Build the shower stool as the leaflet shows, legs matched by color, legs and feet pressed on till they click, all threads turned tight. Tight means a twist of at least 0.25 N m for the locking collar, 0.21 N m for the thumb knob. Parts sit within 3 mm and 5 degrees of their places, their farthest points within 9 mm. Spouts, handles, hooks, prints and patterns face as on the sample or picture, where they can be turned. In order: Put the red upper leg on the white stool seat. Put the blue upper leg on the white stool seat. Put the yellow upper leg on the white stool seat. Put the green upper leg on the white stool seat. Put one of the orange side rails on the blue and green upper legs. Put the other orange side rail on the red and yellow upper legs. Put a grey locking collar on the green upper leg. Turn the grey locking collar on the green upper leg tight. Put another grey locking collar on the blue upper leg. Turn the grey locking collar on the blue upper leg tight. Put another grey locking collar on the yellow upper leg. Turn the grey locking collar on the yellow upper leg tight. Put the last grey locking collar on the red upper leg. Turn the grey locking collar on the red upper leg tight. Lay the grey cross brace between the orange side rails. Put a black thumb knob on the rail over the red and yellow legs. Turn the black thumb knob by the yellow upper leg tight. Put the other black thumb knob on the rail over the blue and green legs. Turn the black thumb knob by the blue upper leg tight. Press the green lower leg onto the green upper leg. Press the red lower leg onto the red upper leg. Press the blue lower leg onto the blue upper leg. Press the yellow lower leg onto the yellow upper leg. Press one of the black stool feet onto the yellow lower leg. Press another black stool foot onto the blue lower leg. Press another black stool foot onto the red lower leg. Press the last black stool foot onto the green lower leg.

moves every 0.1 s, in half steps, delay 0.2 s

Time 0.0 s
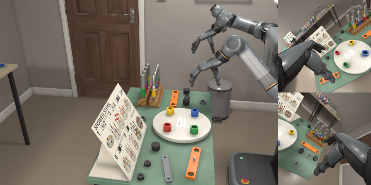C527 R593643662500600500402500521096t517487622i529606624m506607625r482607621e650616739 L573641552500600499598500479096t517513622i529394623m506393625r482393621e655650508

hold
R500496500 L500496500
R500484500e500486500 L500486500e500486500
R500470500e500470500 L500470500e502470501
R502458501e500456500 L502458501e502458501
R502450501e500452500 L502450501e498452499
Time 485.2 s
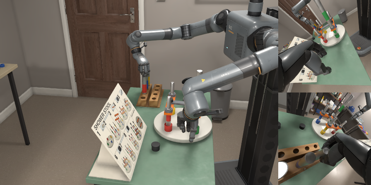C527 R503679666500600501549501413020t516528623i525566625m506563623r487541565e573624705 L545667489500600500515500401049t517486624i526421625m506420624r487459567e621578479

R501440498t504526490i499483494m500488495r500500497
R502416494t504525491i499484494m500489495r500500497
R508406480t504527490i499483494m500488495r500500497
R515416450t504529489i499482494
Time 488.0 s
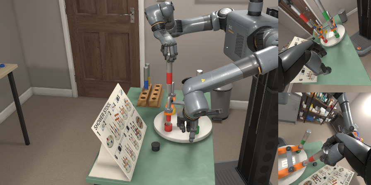C527 R533618571502600500549499413019t516529623i525566625m506563624r486542557e548608664 L545667489500600500515500401049t517486624i526421625m506420624r487459567e621578479

hold
R501502498
R501508498
R501510498
R501510496
R501510496
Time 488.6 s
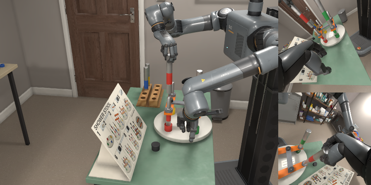C527 R533619570502600499549498413019t516529623i525566625m506563624r486542557e549608664 L545667489500600500515500401049t517486624i526421625m506420624r487459567e621578479

R501510496
R501510498
R499510498
R501510498
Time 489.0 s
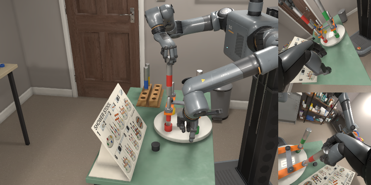C527 R533621569502600499549499413019t516529623i525566625m506563624r486542557e549609664 L545667489500600500515500401049t517486624i526421625m506420624r487459567e621578479

R500510500
R500510500
R500510500
R502512501
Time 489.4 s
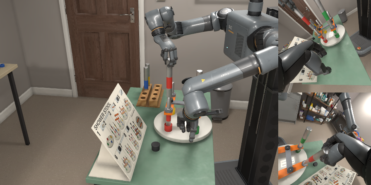C527 R533624569502600499549498413019t516529623i525566625m506563624r486542557e549610664 L545667489500600500515500401049t517486624i526421625m506420624r487459567e621578479

R504512501499500502500
R504510501
R504510501
R503510503
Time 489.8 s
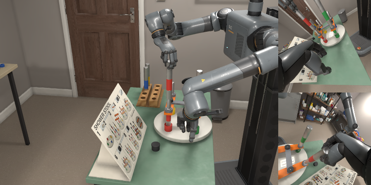C527 R533626569501600499549499413019t516529623i525566625m506563624r486542557e549612665 L545667489500600500515500401049t517486624i526421625m506420624r487459567e621578479

R501510502499500502500
R500510500
R500510500t505529489m500488495
R502510501
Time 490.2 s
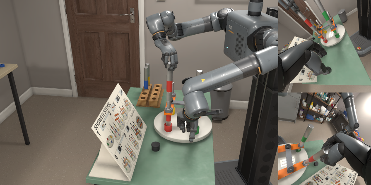C527 R533629569501600499549499413019t516529623i525566625m506563624r486542557e550613666 L545667489500600500515500401049t517486624i526421625m506420624r487459567e621578479

R502510501
R500512500
R500512500
R500510500
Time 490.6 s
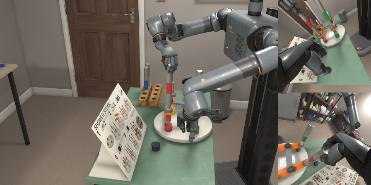C527 R534631569500600499549499413019t516529623i525566625m506563624r486542557e550614666 L545667489500600500515500401049t517486624i526421625m506420624r487459567e621578479

R500510500
R500510500
R500510500
R502510501
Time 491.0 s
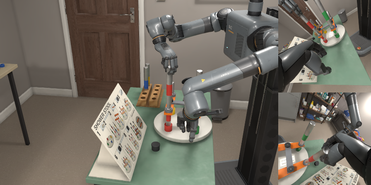C527 R533634569500600499549499413019t516529623i525566625m506563624r486542557e551616666 L545667489500600500515500401049t517486624i526421625m506420624r487459567e621578479

R502510501
R499508502
hold
hold
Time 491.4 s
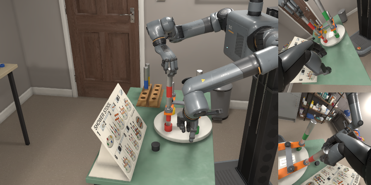C527 R534636569500600499549499413019t516529623i525566625m506563624r486542557e551617667 L545667489500600500515500401049t517486624i526421625m506420624r487459567e621578479

hold
R500506500
R500512500
R500518500
R499524502
R499528502
